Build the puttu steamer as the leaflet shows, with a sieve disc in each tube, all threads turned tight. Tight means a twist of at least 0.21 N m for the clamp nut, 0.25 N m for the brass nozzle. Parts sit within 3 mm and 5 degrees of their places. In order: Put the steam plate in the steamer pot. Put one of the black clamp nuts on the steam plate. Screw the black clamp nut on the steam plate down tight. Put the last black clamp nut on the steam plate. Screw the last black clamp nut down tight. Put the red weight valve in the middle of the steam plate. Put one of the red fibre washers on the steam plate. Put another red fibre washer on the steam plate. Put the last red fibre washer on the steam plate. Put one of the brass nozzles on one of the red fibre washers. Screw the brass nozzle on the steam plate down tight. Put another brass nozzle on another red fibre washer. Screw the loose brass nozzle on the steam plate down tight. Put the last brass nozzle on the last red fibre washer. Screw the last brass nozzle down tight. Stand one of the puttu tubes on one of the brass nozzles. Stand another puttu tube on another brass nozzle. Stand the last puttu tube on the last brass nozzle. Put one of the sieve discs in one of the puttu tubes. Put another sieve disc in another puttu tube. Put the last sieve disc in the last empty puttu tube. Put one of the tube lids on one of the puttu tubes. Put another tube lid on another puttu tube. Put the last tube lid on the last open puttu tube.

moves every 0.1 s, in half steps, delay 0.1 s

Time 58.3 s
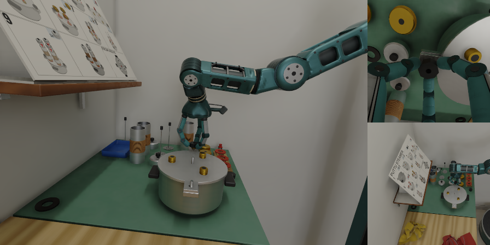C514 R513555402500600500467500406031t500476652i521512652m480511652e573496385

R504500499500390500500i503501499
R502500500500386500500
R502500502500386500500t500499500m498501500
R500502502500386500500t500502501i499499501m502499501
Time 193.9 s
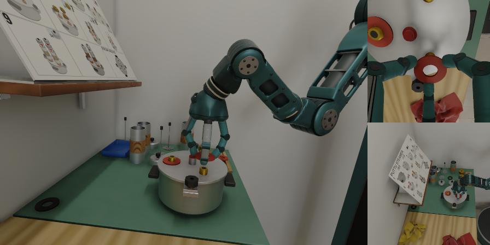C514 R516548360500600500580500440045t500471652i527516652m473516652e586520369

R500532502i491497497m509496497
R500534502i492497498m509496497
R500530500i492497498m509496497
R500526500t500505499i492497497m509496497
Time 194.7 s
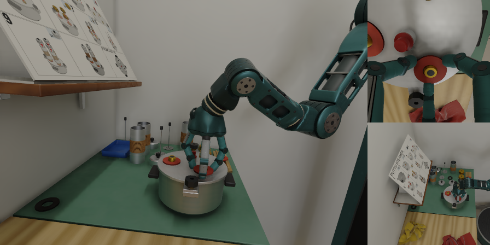C514 R516557360500600500580500440046t500470652i528516652m472516652e589522370

Rt500498500i502501500m498501500
R500500500502500500500t500497500i502501500m498501500
Rt500493500i505503500m495503500
Rt500492500i506503500m493504500
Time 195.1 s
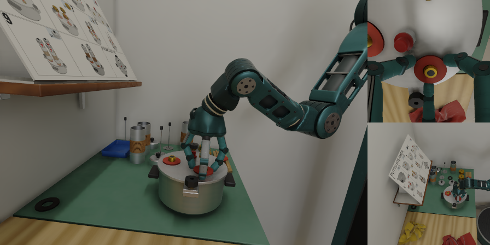C514 R516557360500600500580500440051t500468652i530517652m470517652e589522370

Ri504502500m492505500
Rm493504500
R500498500
R500486500
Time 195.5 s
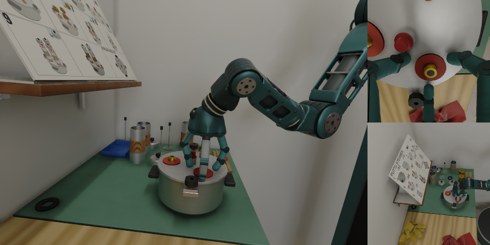C514 R516557360500600500580500440065t500460652i534520652m463522652e589522370

R500470500m501499500
R500462500m504498500
R500466500
R500480500
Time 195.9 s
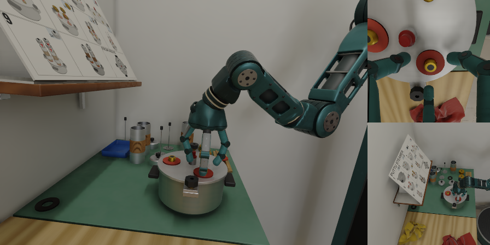C514 R516552360500600500580500440064t500460652i534520652m463521652e587521369

hold
hold
hold
R505482507500502502500t500498500i502501500m499500500
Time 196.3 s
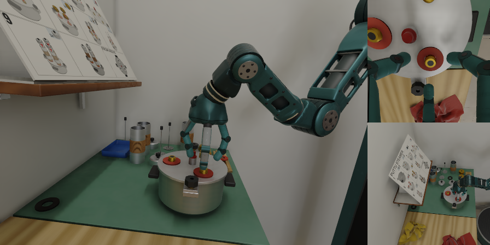C514 R516550360500600501580500440063t500460652i534520652m465520652e587520369

R511464518500506502500
R524460545503516504500
R535472571503526504500
R544492588502532502500
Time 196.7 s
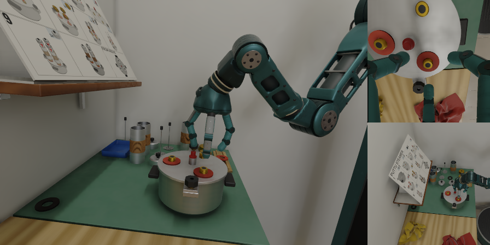C514 R521543368498600502574503432066t500459652i536521652m465520652e588522372

R545510594502534502500
R543522594502534502500
R541528592502532500500
R539530593502532500500
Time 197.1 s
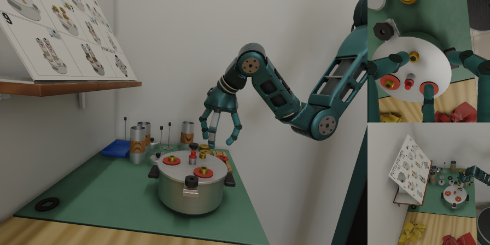C514 R529547388497600503556504417066t500459652i536521652m464520652e595526379

R539532593500532500500
R537532595500532502500
R537532595500532500500
R535530595500532500500
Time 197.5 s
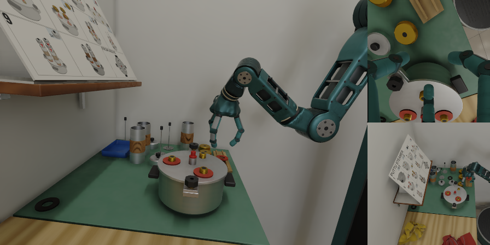C514 R537553407497600503535504406066t500459652i536521652m464521652e602529386

R533532594500530500500
R533534594500530498500
R531536594500532498500
R530542588498534498500
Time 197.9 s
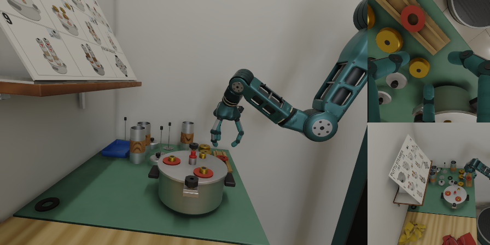C514 R543559424499600502517502401066t500459652i536521652m464521652e605530390

R526548581498532498500
R518546558498526498500
R510538533500518498500
R504524513500510500500
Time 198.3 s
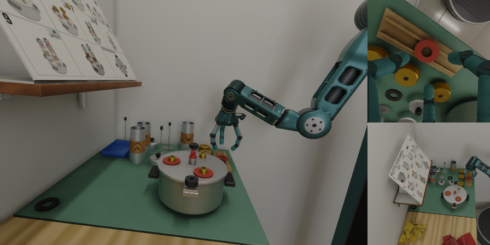C514 R548569439500600500495500400066t500459652i536521652m464521652e605529395

hold
hold
hold
hold
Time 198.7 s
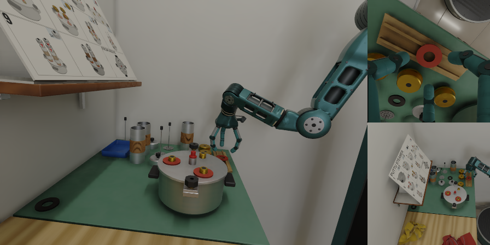C514 R548571439500600500493500400066t500459652i536521652m464521652e605529395

hold
R500516500
R502530500
R502540500
R502538500
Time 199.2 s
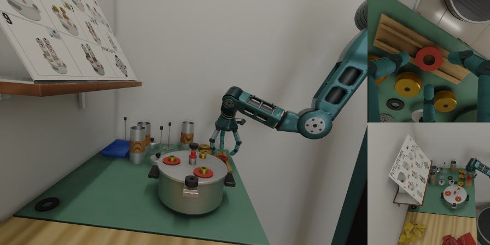C514 R548576439500600500493500400066t500459652i536521652m464521652e606529395

R500536500
R500530500
R500518500
hold
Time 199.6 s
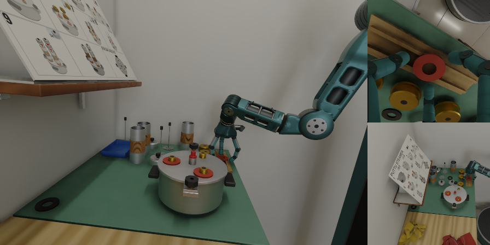C514 R548582439500600500493500400066t500459652i536521652m464521652e607530395

hold
Rt500502500i498499500m502499500
Rt500504500i496498500m504498500
hold
Rt500504500i496498500m504498500
Rt500504500i496498500m504498500
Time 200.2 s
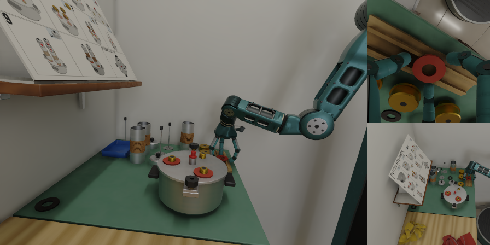C514 R548582439500600500493500400059t500462652i533519652m468519652e607530395

Rt500504500i496498500m504498500
Rt500504500i496498500m504498500
Rt500504500i496498500m504498500
Rt500504500i496498500m504498500
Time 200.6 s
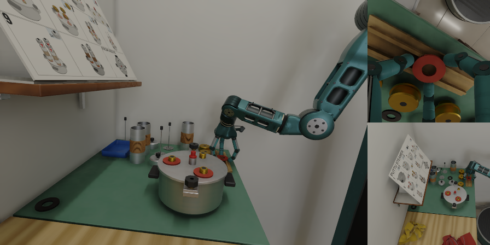C514 R548582439500600500493500400050t500466652i529517652m471517652e607530395

Rt500499500i499499500m501500500
Rt500502500i496498499m504498499
Rt500506498i492495497m508496497
R500498500
R500492500t500507498i491495497m508495497
R500484500
R500482500
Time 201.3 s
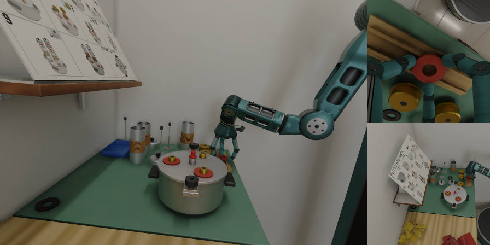C514 R548581439500600500493500400045t500469652i527516652m474515652e607530395

R500484500500500498500
R500490500
hold
hold
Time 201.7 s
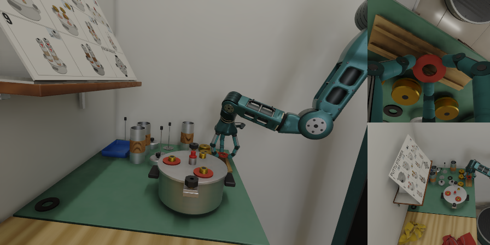C514 R548578439500600500493500400045t500469652i527516652m474515652e607529395

hold
R493484483500492500500
R486466464500482500500
R478450441500470498500
R472440424500464498500
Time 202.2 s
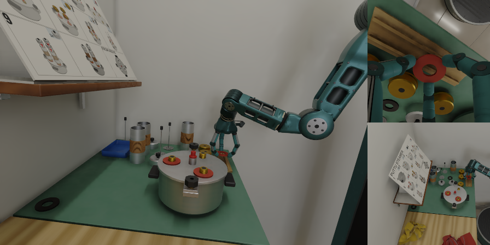C514 R547573435501600500501500400045t500469652i527516652m474515652e606530393

R466436412500460498500
R464438409498460498500
R460442410498460498500
R454444411498460500500
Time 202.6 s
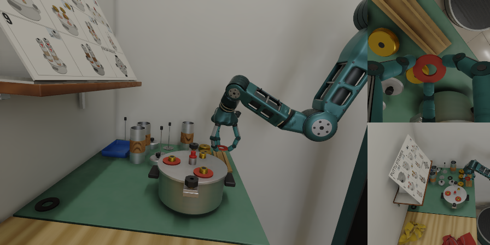C514 R540561417502600500529500404045t500469652i527516652m474515652e603529388

R450448411498458500500
R446450414498460500500
R445456416498460500500
R443462421498460500500
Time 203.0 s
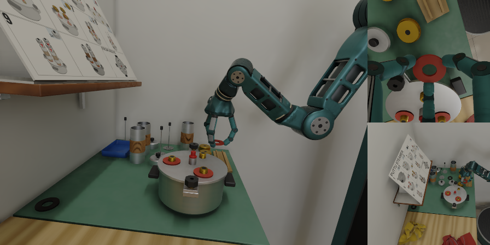C514 R529550399502600501555500416045t500469652i527516652m474515652e594525383

R448470432498462502500
R457482449498466502500
R472504470498476502500
R486520488498488502500
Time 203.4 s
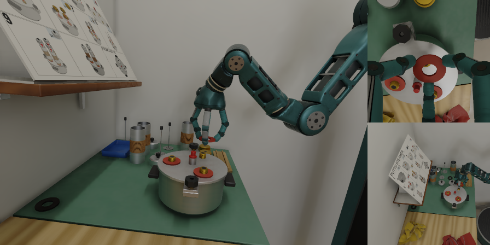C514 R519545386501600501575500433045t500469652i527516652m474515652e588522380

R498520498
R500508500
hold
hold
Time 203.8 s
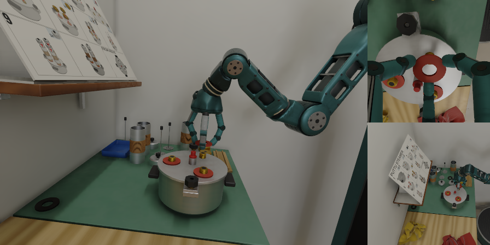C514 R519548385500600500577500436045t500469652i527516652m474515652e589523380

hold
R500518500
R502534500
R502538500
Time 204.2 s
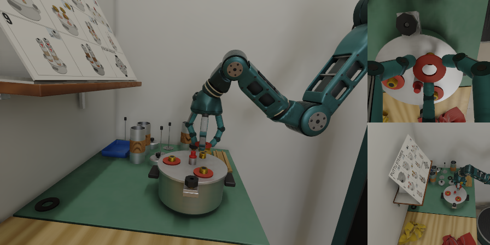C514 R519551385500600500576500436045t500469652i527516652m474515652e591524380

R502530500
R500524500
R500522500t500504499i493496498m506497499
R500514500t500501500i498499500m502499500
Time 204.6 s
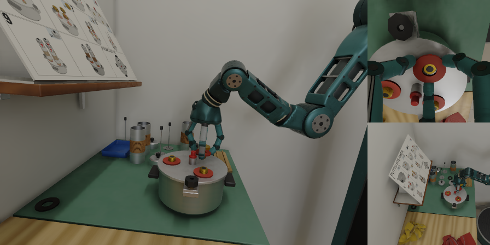C514 R519557385500600500576500436045t500469652i527516652m474515652e593525380

Rt500499500i501500500m499500500
Rt500499500i501501500m499501500
Rt500498500i502501500m498501500
Rt500498500i502501500m498501500
Rt500494500i506503500m494503500
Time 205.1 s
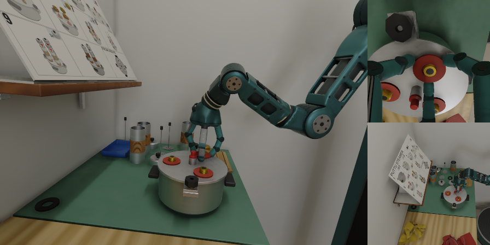C514 R519557385500600500576500436049t500467652i528516652m472516652e593525380

Ri507504500m493504500
Ri508504500m492504500
Rt500498500i506503500m494504500
R500498500
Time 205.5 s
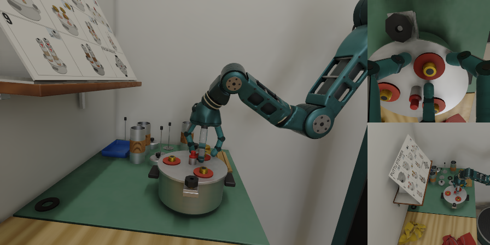C514 R519557385500600500576500436063t500461652i535520652m465520652e593525380

R500486500
R500470500i499500500m501500500
R500464500i498499500m502499500
R500466500m503498500
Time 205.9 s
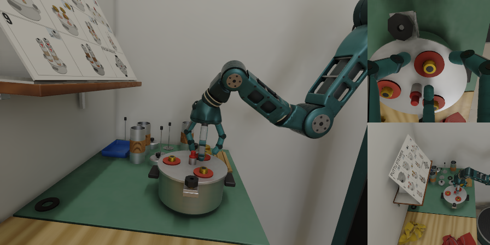C514 R519554385500600500576500436067t500461652i537521652m463521652e591524380

R500478500i498499500
hold
hold
hold
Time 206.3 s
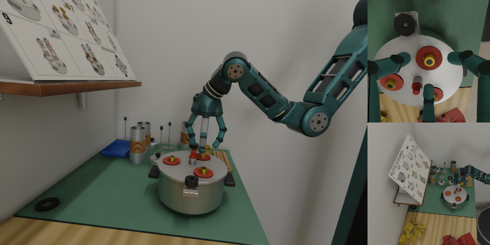C514 R519550385500600500576500436063t500461652i535520652m465520652e590524380

R507490519500506500500t500497500i502501500m498501500
R515482540498510502500
R528486570
R540500590500504502500
